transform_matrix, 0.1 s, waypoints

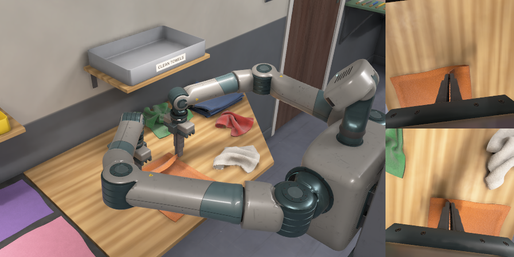R 688 27 56, 3 0 -100, -100 0 -3, 4. L 685 252 58, 4 0 -100, 100 1 4, 4. Base. Camera -207 891 1015, 57 -60 -56, -73 -69 0
right matrix: 0.003 -0.999 0.034 0.688 -1.000 -0.004 -0.005 0.027 0.005 -0.034 -0.999 0.056; gripper: 0.004
left matrix: -0.007 0.999 0.038 0.685 1.000 0.008 -0.003 0.252 -0.004 0.038 -0.999 0.058; gripper: 0.004
base: 0.000 0.000 0.000

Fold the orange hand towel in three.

right matrix: 0.003 -1.000 0.009 0.671 -1.000 -0.003 0.001 0.026 0.000 -0.009 -1.000 0.040; gripper: 0.000
left matrix: -0.008 1.000 0.014 0.669 1.000 0.008 -0.002 0.252 -0.002 0.014 -1.000 0.040; gripper: 0.000
